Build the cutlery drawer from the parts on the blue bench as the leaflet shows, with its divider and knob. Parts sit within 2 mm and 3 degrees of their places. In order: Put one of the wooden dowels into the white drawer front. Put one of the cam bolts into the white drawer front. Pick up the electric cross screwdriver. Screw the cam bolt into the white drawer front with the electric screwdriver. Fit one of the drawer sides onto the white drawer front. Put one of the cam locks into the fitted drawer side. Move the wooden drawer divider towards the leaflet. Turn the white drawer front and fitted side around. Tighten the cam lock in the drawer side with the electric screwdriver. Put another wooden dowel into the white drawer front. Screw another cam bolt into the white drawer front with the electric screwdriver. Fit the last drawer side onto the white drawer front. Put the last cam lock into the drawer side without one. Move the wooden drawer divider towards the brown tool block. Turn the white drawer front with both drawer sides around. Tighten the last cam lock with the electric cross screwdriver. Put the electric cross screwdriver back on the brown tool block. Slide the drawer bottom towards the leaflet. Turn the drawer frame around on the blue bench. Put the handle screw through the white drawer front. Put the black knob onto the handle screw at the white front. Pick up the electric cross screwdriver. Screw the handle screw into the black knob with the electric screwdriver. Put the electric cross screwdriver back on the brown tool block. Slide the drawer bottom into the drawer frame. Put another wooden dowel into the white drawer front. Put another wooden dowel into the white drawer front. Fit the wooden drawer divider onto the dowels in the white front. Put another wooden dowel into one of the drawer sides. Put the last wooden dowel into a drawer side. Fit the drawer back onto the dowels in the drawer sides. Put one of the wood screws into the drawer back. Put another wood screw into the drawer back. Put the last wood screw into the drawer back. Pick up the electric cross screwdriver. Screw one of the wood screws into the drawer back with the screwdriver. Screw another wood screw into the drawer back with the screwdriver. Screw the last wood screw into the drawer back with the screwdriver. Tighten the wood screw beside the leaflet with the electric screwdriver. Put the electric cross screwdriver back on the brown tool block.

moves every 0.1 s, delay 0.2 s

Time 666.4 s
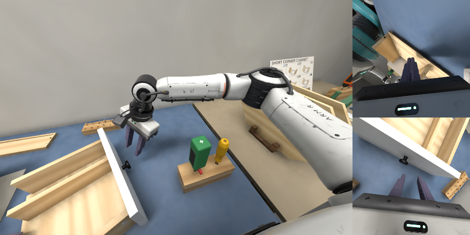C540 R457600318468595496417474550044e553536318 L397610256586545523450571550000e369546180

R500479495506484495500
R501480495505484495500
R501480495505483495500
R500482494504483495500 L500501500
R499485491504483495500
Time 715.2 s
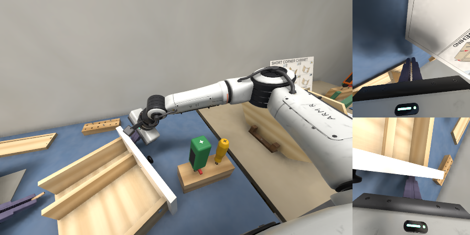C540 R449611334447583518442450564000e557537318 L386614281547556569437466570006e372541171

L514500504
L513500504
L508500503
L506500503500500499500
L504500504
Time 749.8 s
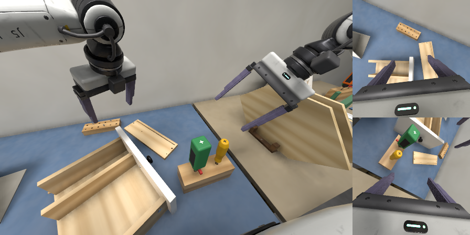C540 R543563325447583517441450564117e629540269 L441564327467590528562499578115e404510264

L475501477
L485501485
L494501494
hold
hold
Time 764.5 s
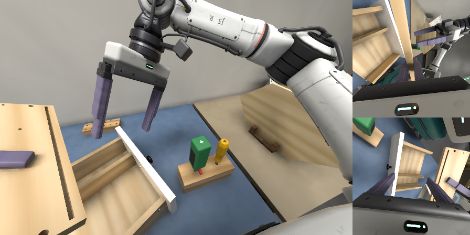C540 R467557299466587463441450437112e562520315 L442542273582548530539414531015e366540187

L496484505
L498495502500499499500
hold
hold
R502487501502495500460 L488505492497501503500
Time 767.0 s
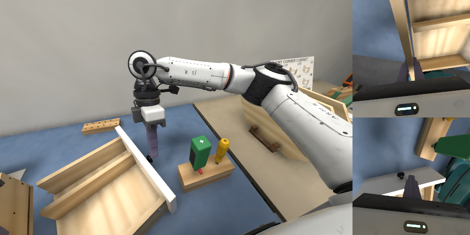C540 R481594303504596471550474417000e554538318 L421590249527593475574496567015e365535202

R502528501501488500500
R502515500501493500500
R501505500
hold
hold
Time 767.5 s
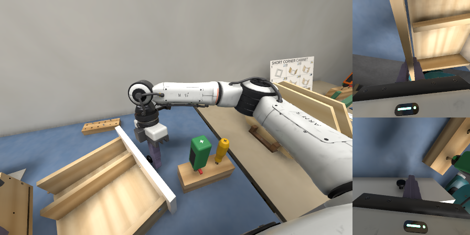C540 R482607304509596474565474428000e551544318 L421590249527593474574496567015e365535202

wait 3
L500512500
L499525500
L499532500500499500500
L499533500
L499531500
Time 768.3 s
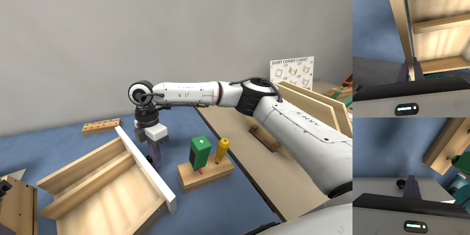C540 R482607304509596474565474428000e551544318 L421597249528593474574497567015e365538202

L499525500500500500500
L499514500
hold
hold
L500499500
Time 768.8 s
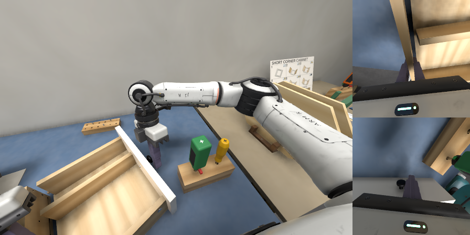C540 R482607304509596474564474428000e551544318 L420610249528592474574497567015e364540202

hold
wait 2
R494500497
R490499493
R491499493
R494500496
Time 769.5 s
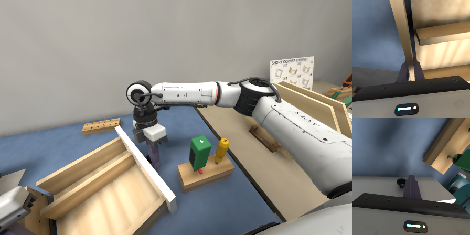C540 R480607302509596474565474428000e549544318 L420610249528592474574497567015e364540202

R495500497
R496500497
R497500497
hold
hold
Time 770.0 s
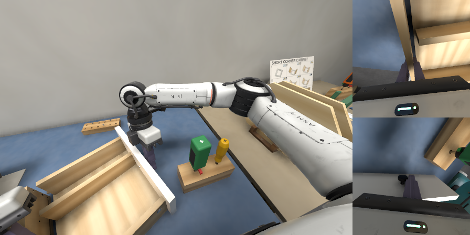C540 R478607301509596474564474428000e547544317 L420610249528592474574497567015e364540202

hold
hold
hold
hold
hold
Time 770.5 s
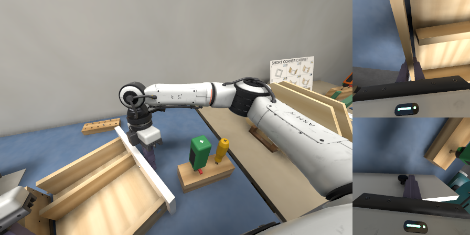C540 R478607301509596474564474428000e547544317 L420610249528592474574497567015e364540202

hold
hold
hold
hold
L503500502
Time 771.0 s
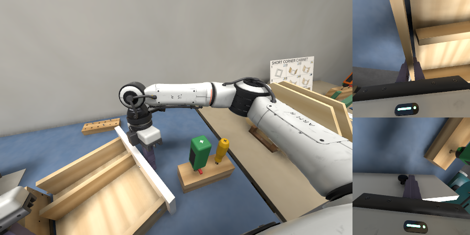C540 R478607301509596474564474428000e547544317 L420610249528592474574497567015e364540202

L506501504500500501500
L506501505
L504500505
L504500504
L504500504
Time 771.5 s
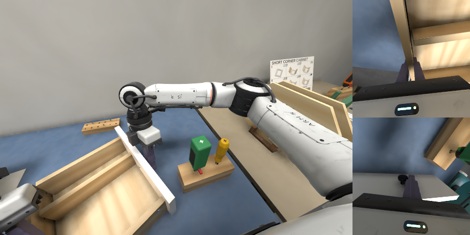C540 R478607301509596474564474428000e547544317 L422611251527593473574498567015e364539206

L506500506
L507500507
hold
R497500496499500501500
hold
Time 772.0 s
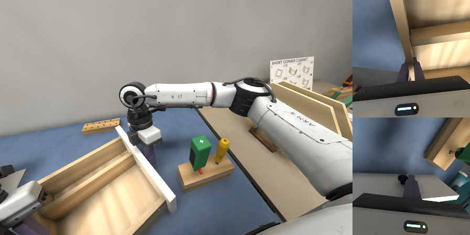C540 R478607301510596475564474428000e547544317 L424611252526593473574499567015e364539208

hold
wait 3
L502500503
L500501501501500499521
L499501500501500499500
hold
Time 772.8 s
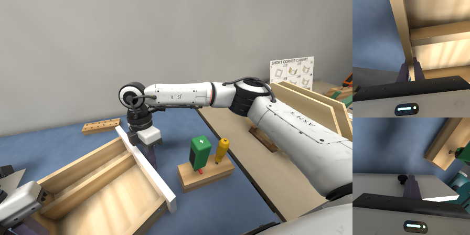C540 R478607301510596475564474428000e546544317 L423611251527593473574498567015e364539207

hold
L500501501
hold
L499498500
L497487502
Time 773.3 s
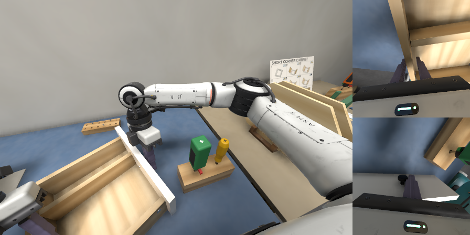C540 R478607301510596474564474428000e546544317 L423611252527593474574497567036e364539207

L495474504500499500464
L492466504500498499500
L488464502499496497500e501492491
L484473495498491494500
R498500498 L480485488497487492500
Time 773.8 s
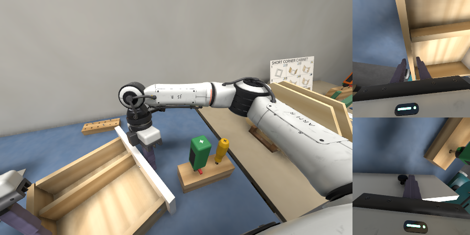C540 R478607301510596474564474428000e546544317 L420597253530592475572496570021e364537204

L478491485497485491500
L479492485496484491500
L483496487495485491500
L489502490495485491500
L499512494494486491500
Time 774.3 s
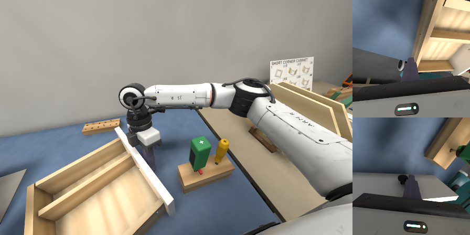C540 R477607300509596474564474428000e546544317 L409592246551584481548490587000e367543185

L507519497494486490500
L510521499494487491500
L510519500493487493500
L507512501485481498500
L502504501476474503500
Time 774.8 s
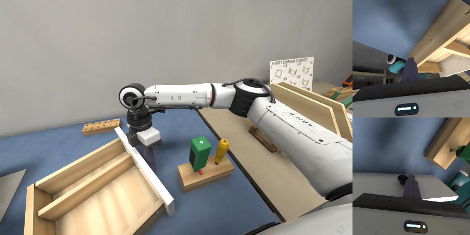C540 R477607300509596474564474428000e547544317 L412601245569571487522496597000e369545179

L500500500471470505500
L500499500470470505500
L500500500470470505500
L500501500472471504500e502502499
L504507500481479500500
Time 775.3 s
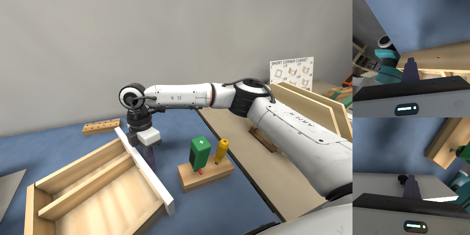C540 R477607300509596474564474428000e547544317 L412602245570571488469545584000e369545179

L508513500490488495500
L510518500494491492500
L510519501495490492500
L509517501495491493500
L508514501496493494500
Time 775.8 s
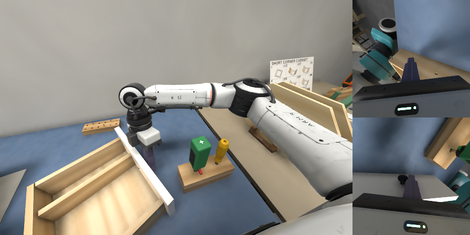C540 R477607300509596474564474428000e547544317 L416609245578562492454566559000e369545178

L504508501498496496500
L501503500
hold
hold
hold
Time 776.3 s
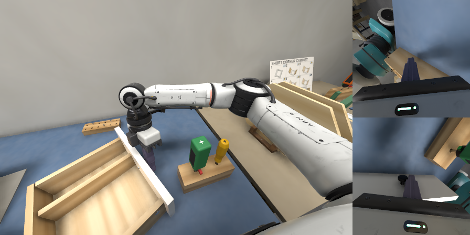C540 R477607300509596474564474428000e547544317 L419613245582556495454571554000e369545179

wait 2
L503499504
L506499508500501500500
R497500497499500501500 L507499509
R494500494498501502500 L507499508501499499500
R491499492497501504500 L508498509502498498500
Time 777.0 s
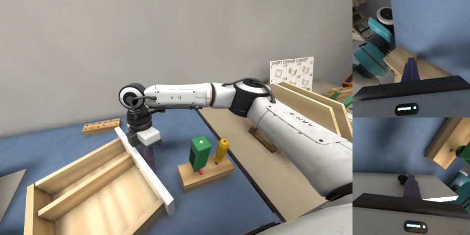C540 R477607300509596474564474428000e547544317 L420613247582557494455571554000e368545182

R488499489497500505500 L510497509503498498500
L510497509
hold
hold
R481498480493498507500 L516497515503496497500
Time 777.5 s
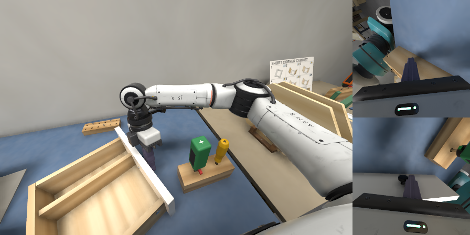C540 R477607300508596474564475427000e547545317 L421612248582557494455571554000e368545182

R476497474491498509500 L521496519504495496500
R482498480494499507500 L515495514504497497500
R500500500500500500500 L500500500500500500510
L502501500500500499505
L503503500500499499500
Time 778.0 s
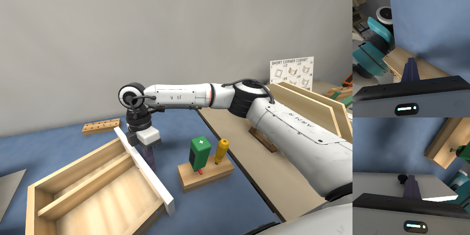C540 R477607300510596474565474428000e545544317 L420612248581558494454571554000e368545183

hold
hold
hold
R500500499499500501500 L501498502502499499500
R499500498499500502500 L501496503503499499500
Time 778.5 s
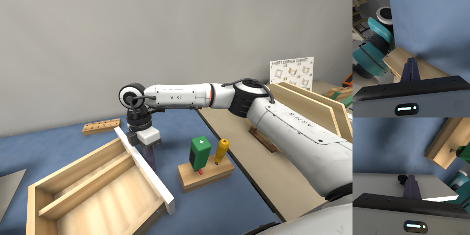C540 R477607300509596473564474428000e546545317 L421613247582557494454571553000e368545183

R499500498
hold
L502499503
hold
R498500498
R496499496499500502500 L504498504501499499500
R493499493498500503500 L506498506502498498500
R490499490497499504500 L508498509502497498500
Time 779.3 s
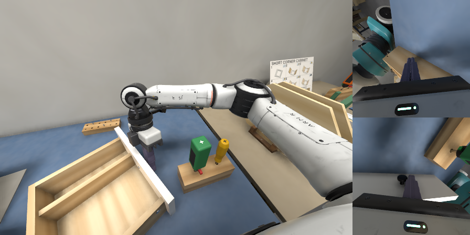C540 R478607300508596473565474428000e548545317 L421612248582557495455570555000e368545182

R486499486495499505500 L511497512503497498500
R480498479493499507500 L517496516504496497500
R476497475492499509500 L520495520505495496500
R500500500500500500500 L500500500500500500500
hold
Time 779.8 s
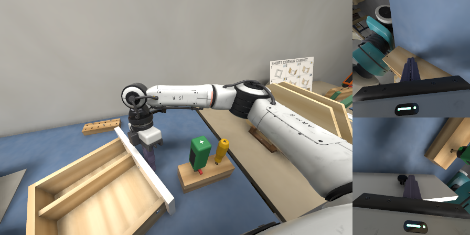C540 R477607300508596472565474429000e548546317 L421613247582557496454571554000e368545181

hold
hold
hold
R499499499 L500498502
R498499498 L499497504
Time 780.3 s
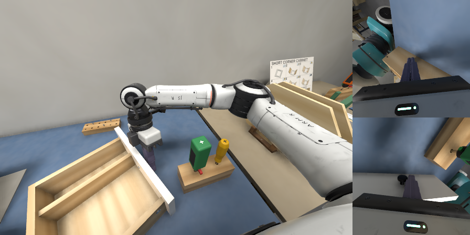C540 R477608300508596472565474429000e547545317 L421613247582557495454571554000e368545181

R498499498501500501500 L500497504
hold
R498499498
hold
hold
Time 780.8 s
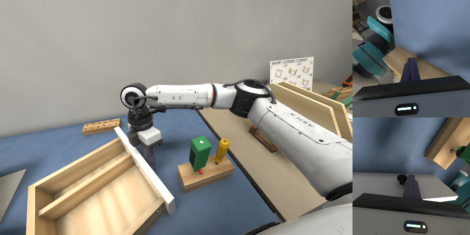C540 R478607300508596473565475428000e547545317 L421613248582557495454571554000e368545182

R499500499499500500500 L500499502
R500500500 L499499501
R500500500500501500500
L500499501500500500500
R500500501500500500500
hold
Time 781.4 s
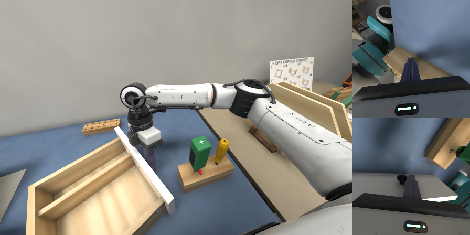C540 R478607300508596473564474428000e547545317 L421612248582557495454571554000e368545182

R500500500
R501500501 L499500500
R504500503 L495500496
R507500507 L491500493
R508500507 L492500494
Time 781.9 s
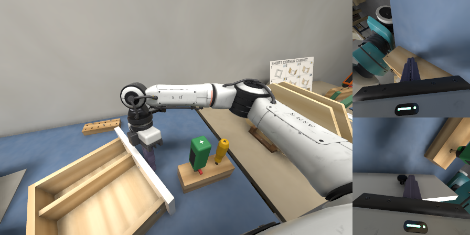C540 R478607301508596473564474428000e548545317 L420612247582557495454571554000e368545181

R507500506
R505500504
hold
hold
hold
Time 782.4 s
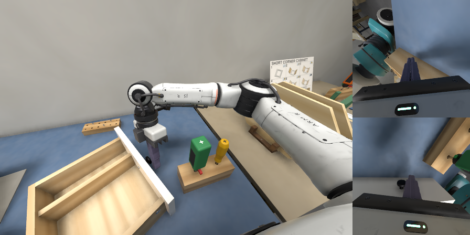C540 R481607303508596473564474428000e551545318 L418612246582557495454571554000e369545180

L497491500
L494480500
L491470501
L489464501
L488462501500499499500
L488464501
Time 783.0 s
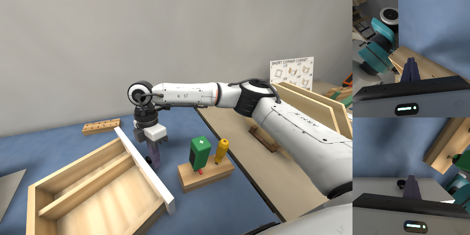C540 R481607303508596473564474428000e551545318 L415603246582557496454570554000e370544177

L491471501
L494479500
L497489500
hold
hold
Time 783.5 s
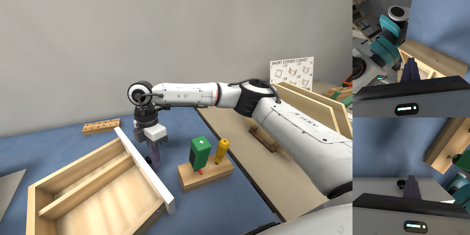C540 R481607303508596473564474428000e551545318 L410587246582557497454570554000e370544175

hold
hold
L498501503501502502500
L496503509503505504500
L494504515505508507500
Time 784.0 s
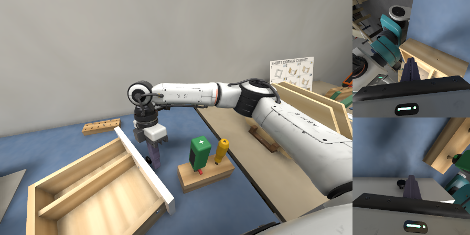C540 R481607303508596473564474428000e551545318 L409587247582557496454570555000e370544176

L492504521507512510500
L491504527508515511500
L492503533509517513500
L493502537510519514500
L494499540511519514500e497488549
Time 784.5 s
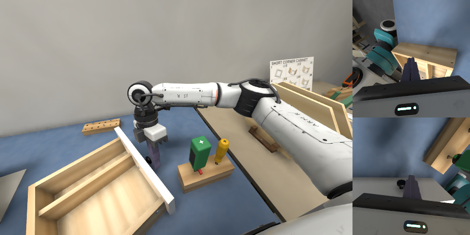C540 R481607303508596473564474428000e551545318 L406589260568572486459553574000e365542194

L497497542511519513500e500486547
R500500500 L500495541511519512500e504485547
L503495538509517511500e506489541
L504494534508515510500e508490536
L505495527507512508500e508491529
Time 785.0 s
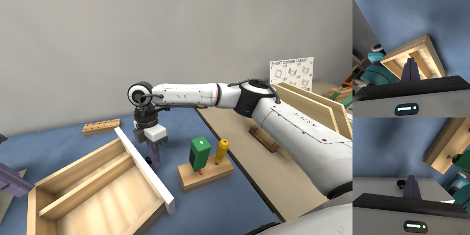C540 R481607303508596473564474428000e551545318 L405587282543589481480529593000e366536220

L505496519505508506500e506495519
L503497511503504503500
hold
hold
L500500500500500500500
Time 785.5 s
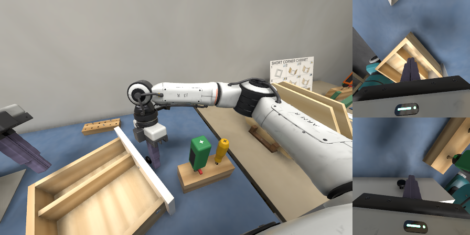C540 R481607303508596473564474428000e551545318 L407585291532593483491521597000e369533230

hold
L500501502501501500520
L499503511505505502500
L499506521508509505500
L499508528510512506500
L498509531512513506500
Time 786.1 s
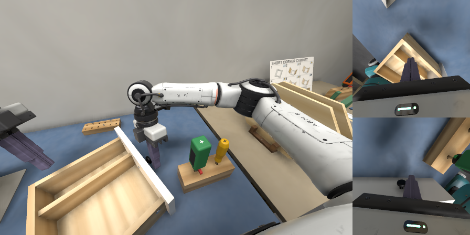C540 R481607303508596473564474428000e551545318 L406586296528595487497514599000e370532232

L498508532512513507500
L498507532512513508500
L498508532512513508500
L498508531511513508500
L498508531510513509500
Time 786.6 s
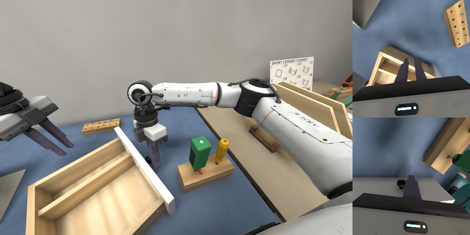C540 R481607303508596473564474428000e551545318 L406591313514599503522494597020e373533240

L498507531510513510500e507497512
L498507531510513510500
L498507532510513510500
L498508532509513511500
L498507531508513511500
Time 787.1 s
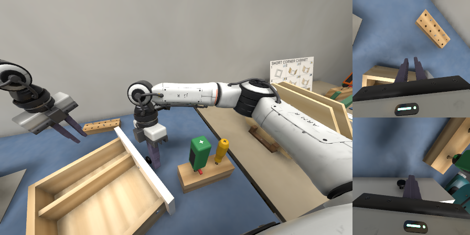C540 R481607303508596473564474428000e551545318 L405595330499598520548483586020e377533247

L498506531507513512500
L498506531507513512500
L498506531507512513500
L498506531507512513500
L499506531506512513500
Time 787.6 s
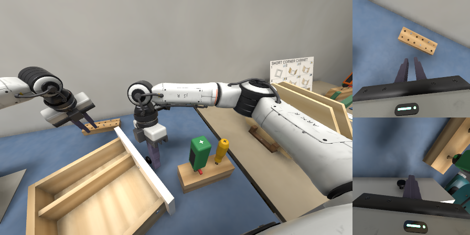C540 R481607303508596473564474428000e551545318 L404599348484592535571487569020e384534256

L498506531506512514500
L498506528505511513500
L499504524505509511500
L499502514503505506500
hold
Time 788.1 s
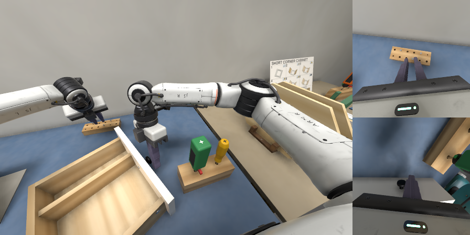C540 R481607303508596473564474428000e551545318 L403602363472583548586499551020e391536263

hold
hold
hold
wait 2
L499509502
L498518505500499500500
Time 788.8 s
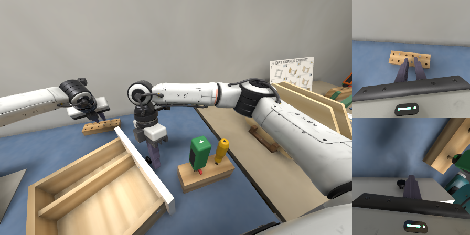C540 R481607303508596473564474428000e551545318 L403602364471582549586500550020e391537264

L498519505
L498513503
L498510501
L499508501
L500505501
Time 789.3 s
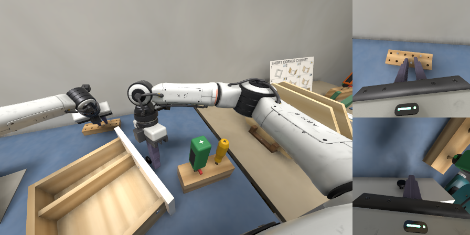C540 R481607303508596473564474428000e551545318 L402610366471582549586500551020e393541265

hold
hold
L500500500500500500480
hold
hold
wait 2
